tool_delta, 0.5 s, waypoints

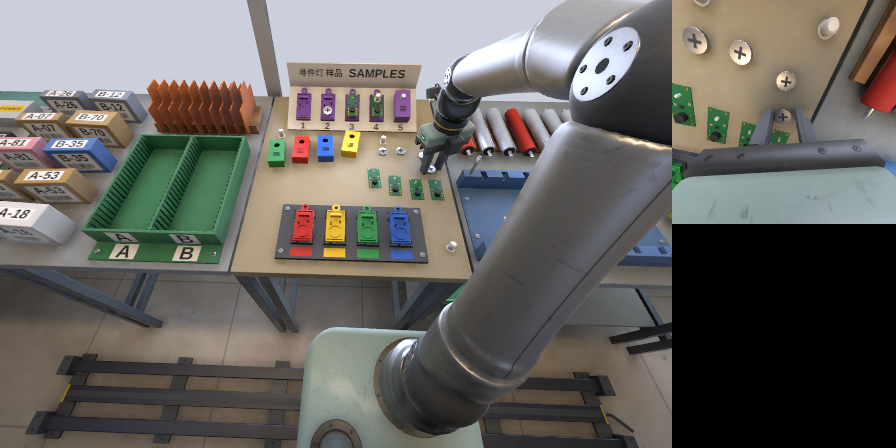R 237 499 491, 0 100 0, 94 0 35, 31. Camera 513, 0 84 54, 100 0 0

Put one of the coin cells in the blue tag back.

R498498489500500500488
